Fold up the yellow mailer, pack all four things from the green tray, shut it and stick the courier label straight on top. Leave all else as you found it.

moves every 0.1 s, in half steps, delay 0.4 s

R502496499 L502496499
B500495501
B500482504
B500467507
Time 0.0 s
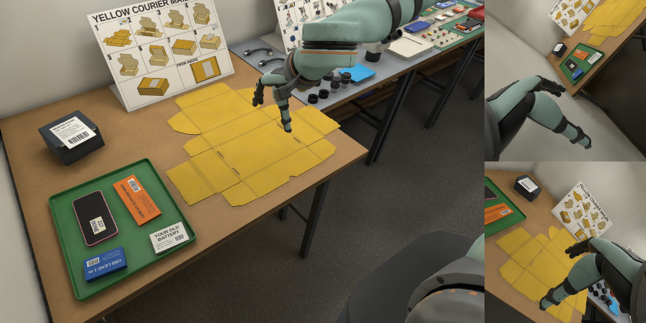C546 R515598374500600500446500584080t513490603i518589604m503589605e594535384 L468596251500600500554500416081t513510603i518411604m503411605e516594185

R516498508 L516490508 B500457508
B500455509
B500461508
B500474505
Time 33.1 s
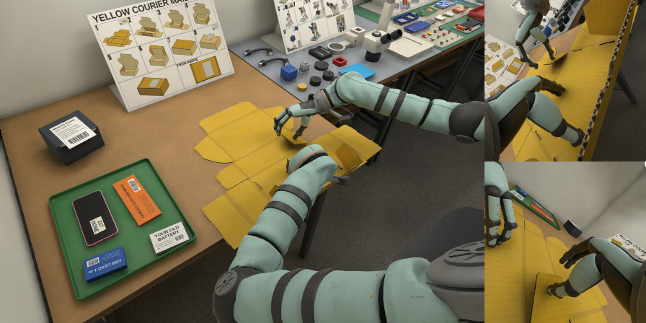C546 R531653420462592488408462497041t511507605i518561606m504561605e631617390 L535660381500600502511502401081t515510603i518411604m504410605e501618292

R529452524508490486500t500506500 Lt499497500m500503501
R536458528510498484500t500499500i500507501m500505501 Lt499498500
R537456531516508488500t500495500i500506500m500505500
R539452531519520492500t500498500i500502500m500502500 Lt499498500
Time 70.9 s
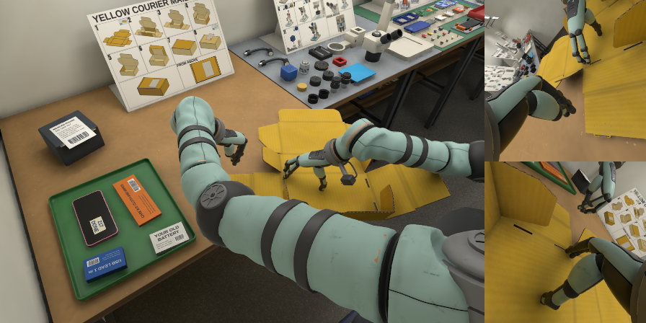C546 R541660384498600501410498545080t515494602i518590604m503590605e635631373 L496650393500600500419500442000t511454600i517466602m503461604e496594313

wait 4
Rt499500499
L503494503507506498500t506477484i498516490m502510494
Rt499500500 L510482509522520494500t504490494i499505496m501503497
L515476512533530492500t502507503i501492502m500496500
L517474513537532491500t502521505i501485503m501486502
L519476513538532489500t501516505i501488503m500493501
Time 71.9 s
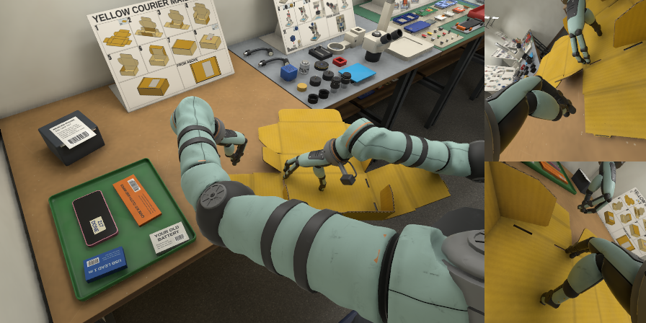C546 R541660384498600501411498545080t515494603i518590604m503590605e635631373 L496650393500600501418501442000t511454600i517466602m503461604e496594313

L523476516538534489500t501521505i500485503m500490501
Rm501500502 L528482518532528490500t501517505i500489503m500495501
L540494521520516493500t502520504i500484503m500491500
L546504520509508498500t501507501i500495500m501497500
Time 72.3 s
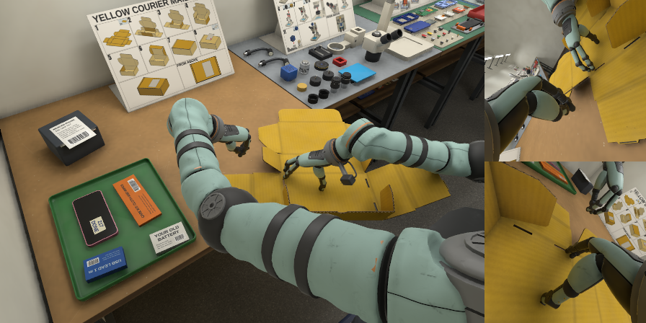C546 R541660384499600501411498545080t514494603i518590604m503590605e635631373 L499645396510596525408518464000t512455599i518460603m503456604e496596312

L547510517t501509500i500492500m501493500
Rt498500500 L540516513t500503500i500497500m500497500
Rm500500501 L527522507t500508500i500492500m500492500
L518524503t500504500i500497500m500497500
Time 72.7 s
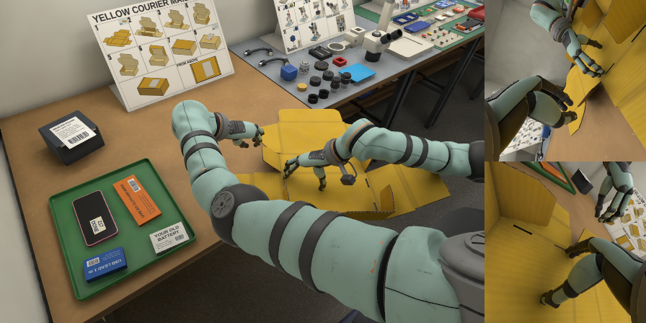C546 R541660384498600501411498545080t515494603i518590604m504590606e635631373 L507642401521589541405529485014t512474604i518447605m503447605e500598316

L515524500t500507500i500494500m500494500
L515520500t500501500i500499500m500500501
Rm500501500 L517512498
L519506499t500495500i500505500m500505500e498506493
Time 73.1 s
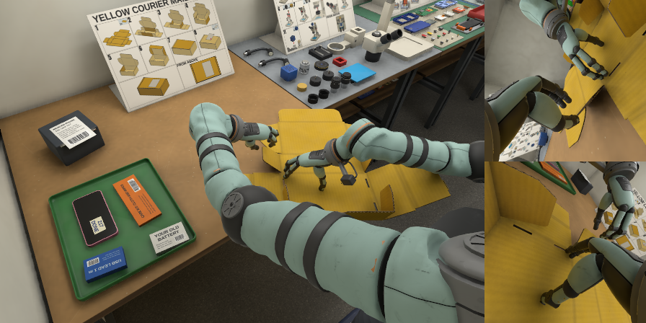C546 R541660384498600502411498545080t515494603i518590604m504590606e635631373 L515647403521589541405529486027t512480604i518441605m503440605e504601317

L521502499e497504495
L518500501t501491499i500505499m500504499
L516498500t500500501i500501500m500502500
Rt498501500m501500501 L513496499t500497500i500504500m500505500
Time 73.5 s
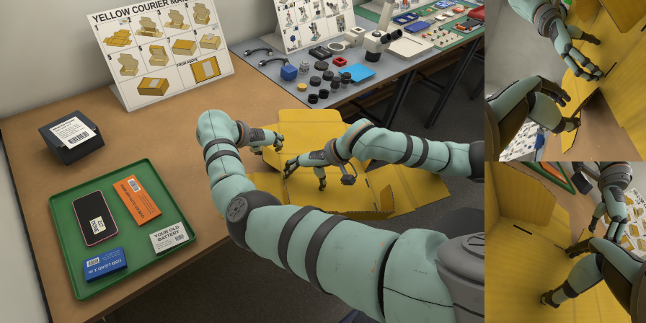C546 R541660384498600501411498545080t514494603i518590604m503590606e635631373 L519651403521589541405529486031t512483604i518438605m503439606e506604317

L511496499t500498500
L510496501t500495500i500504500m500505500
Rt497500500 Li500504500m500505500
Lt500496500i500504500m500505500
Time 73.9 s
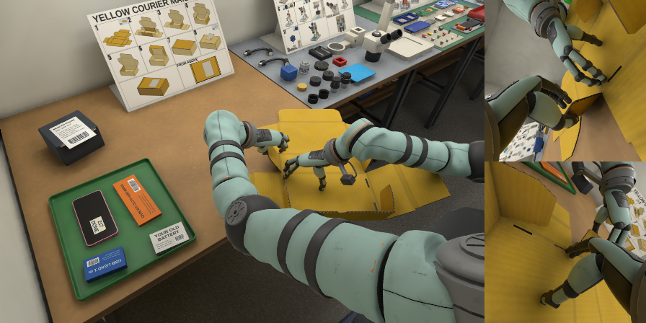C546 R541660384498600501411498545080t514494603i518590604m503590605e635631373 L522651403521589541405529486022t513477604i518443605m503443605e505605316

Lt500495500i500504500m500505500
Lt500495500i500504500m500505500
Rt497501500 Lt500495500i500504500m500505500
Lt500495500i500505500m500505500
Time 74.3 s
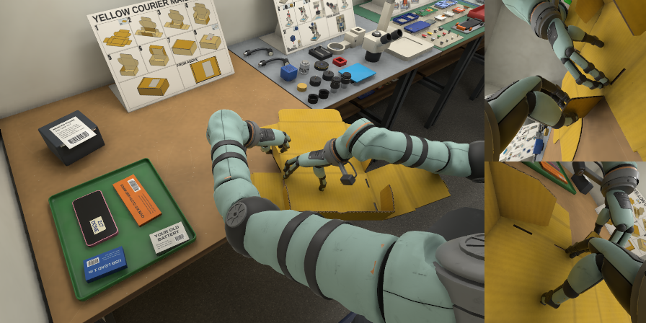C546 R541660384498600501411498545080t514494603i518590604m504590605e635631373 L524651403521589541405529486013t513474605i518448605m503449605e505605315

Lt499500500i500505500
Li500505500m500500499
Lt501485495i499507497m500505497
Lt504469485i498516491m501510494
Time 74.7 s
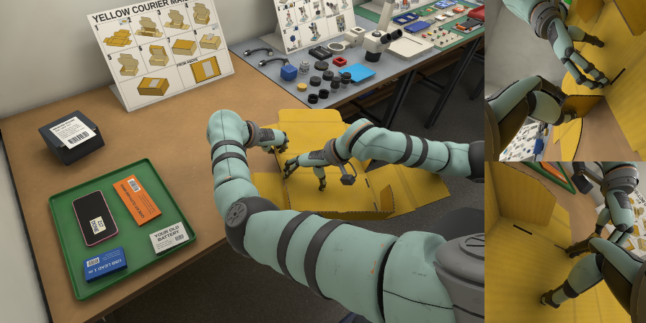C546 R541660384498600501411498545080t514494603i518590604m503590605e635631373 L524651403521589541405529486003t513470605i518452605m503455606e505605315

Lt507459474i498522485m501515492
Rm500500501 Lt507462475m501515491
Rt496501500 Lm500516491
L498498501
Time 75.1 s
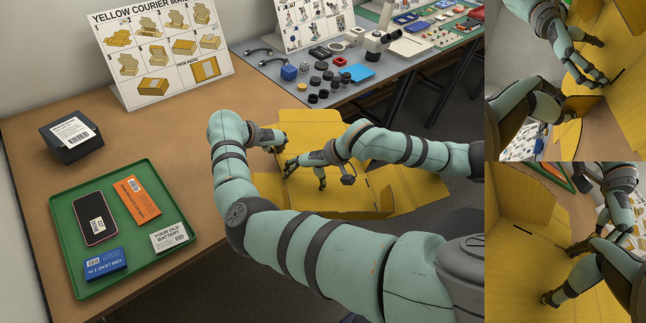C546 R541660384498600501411498545080t514494603i518590604m503590605e635631373 L524651403521589541405529486000t512468605i518457605m503456605e505605315

hold
hold
hold
Rm501500501
hold
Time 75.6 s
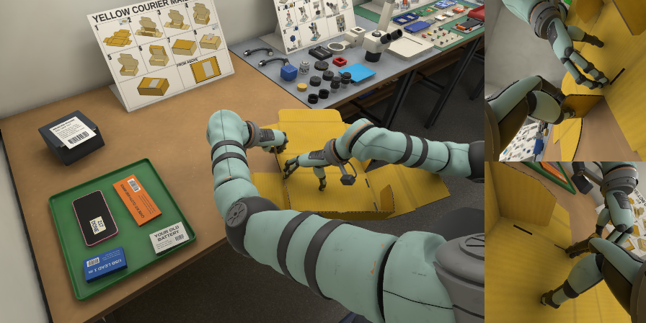C546 R541660384498600501411498545080t514494603i518590604m503590605e635631373 L524651403521589541405529486000t512466604i517458604m503456605e505605315

hold
hold
hold
hold
hold
hold
Rm501499501
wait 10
Rt496501500m502499502
hold
hold
hold
Rm501499501
Rt498501500
hold
hold
Rt499501500
hold
hold
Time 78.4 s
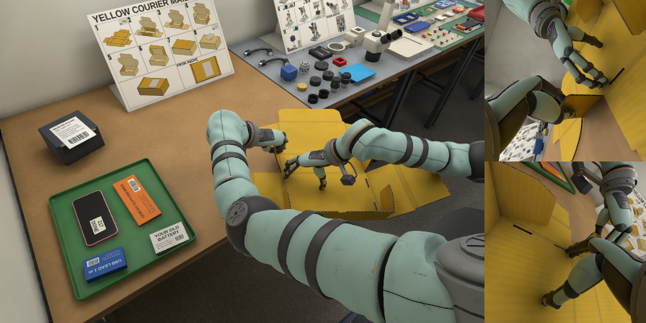C546 R541660384498600502411498545080t512494603i518590604m504590605e635631373 L523651403521589541405529486000t512466604i517458604m503456605e505605315

hold
Rm500499500
Rt500501500
Li498521487m501516490
Rm500498501
Rt501501500
hold
hold
Rm500498502
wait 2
Rt502500500
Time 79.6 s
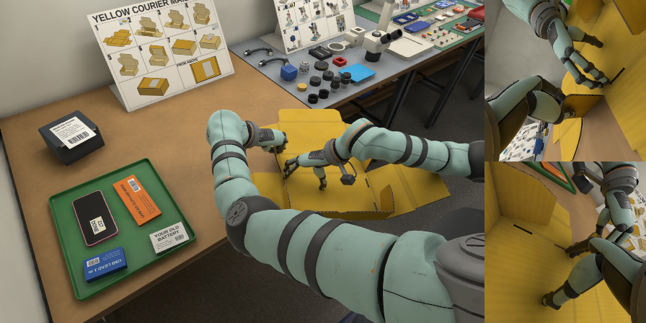C546 R541660384499600501411498545080t512494602i518590604m504590605e635631373 L523651403521589541405529486000t513466604i518458604m504456605e505605315

hold
hold
hold
hold
Rm500497502 Li498520488m501517490
hold
Rt503500501
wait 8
Rt503500500
hold
hold
Rm499498501
hold
hold
hold
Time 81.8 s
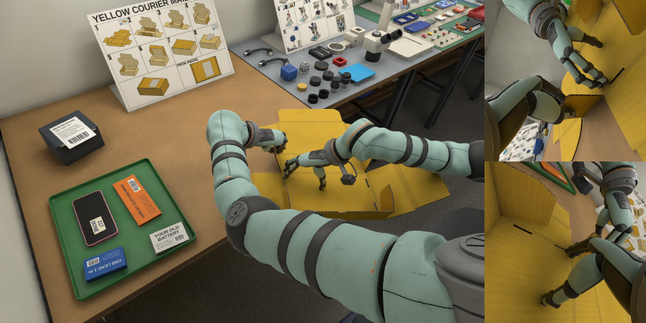C546 R541660384498600501410498544080t513494603i518590604m503590605e635631373 L523651403521589541405529486000t512466604i517458604m503456605e505605315

hold
hold
hold
Rt503500500
hold
Rt504500500
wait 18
Lt508463475i498519489m502517489
hold
Rm500497501
hold
hold
hold
hold
hold
R504490501
R504470501 L499496502500498500500
R501470498t498498501m500499500 L493496504497494503500
Rt497497500m500502499 L484496504492492506500
R503494497t496497500 L477494500492488508500
R502496501 L474494495491486510500
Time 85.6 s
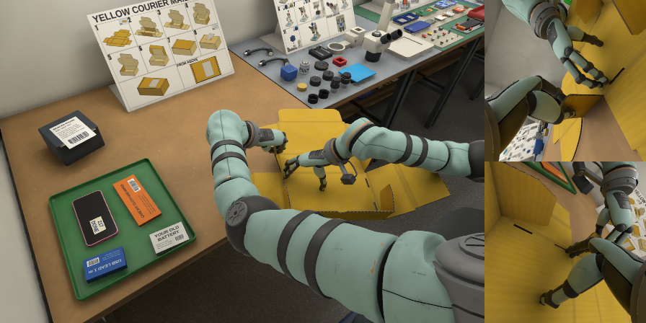C546 R541659384499600501410499544080t516494603i518590604m504589606e635631373 L523651403521589541405529486000t513466604i518458604m503456605e505605315

R502496507t499498500 L473496493491486510500
R503496513500498500500 L473498493492486508500
R504496518 L473498491492484508500
R504496518 L475496491492484508500
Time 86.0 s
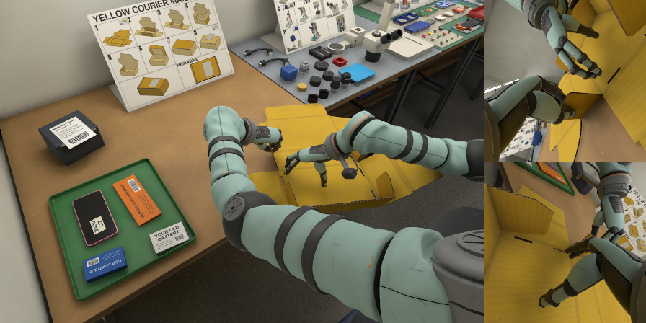C546 R541656384500600500410500545080t514491603i518590604m503589605e634631373 L519651405516591538405525479000t513466604i518457604m503457605e504604316

R504496518 L476496489490486506500
R504496518 L476496489490486506500
R504496518500498500500 L475496491490486508500
R502496515 L478496490490486506500
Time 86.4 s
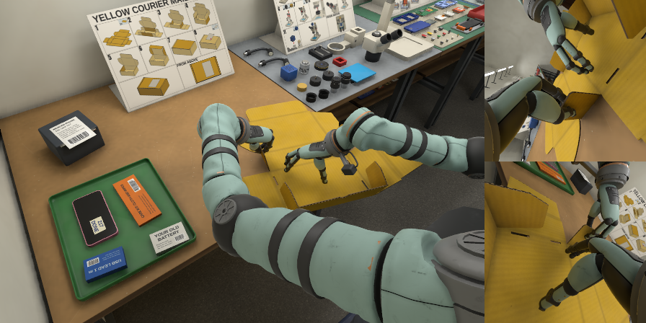C546 R542656387500600500410500544080t513489603i518590604m503589605e634630375 L513651403505594534407517468000t514466604i518457605m503457604e500602313

R502498509 L478496490489484503500
L480496491488484505500
L480496491488486505500
L482496491489488503500t505463475i498521487m502514491
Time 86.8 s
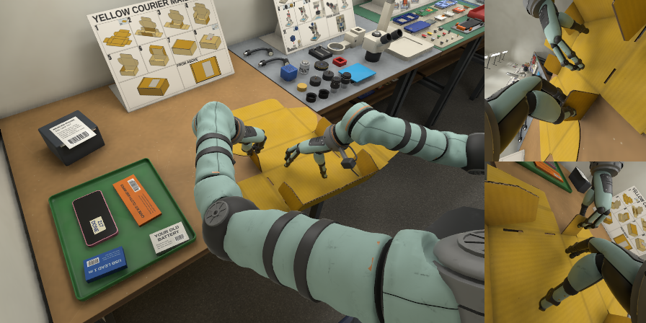C546 R542655390500600500410500544080t513489603i518590604m503589605e635629377 L507650401498596528410511458000t514466604i518457605m503458604e497600311

L489498495491492502500
hold
Lt504463475m502513492
hold
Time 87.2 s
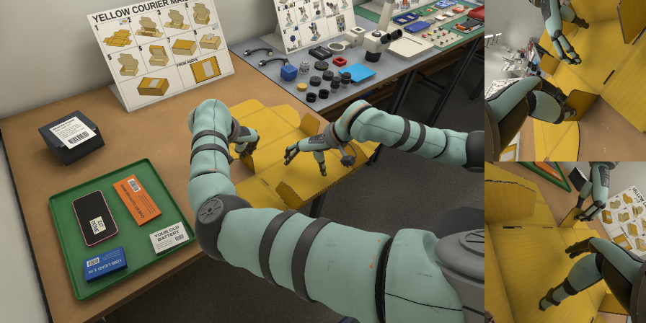C546 R542655392500600500410500543080t513489603i518590604m503589605e635628378 L501650399491598518416503446000t515466604i518457605m503458604e495598310

hold
hold
L503496497
hold
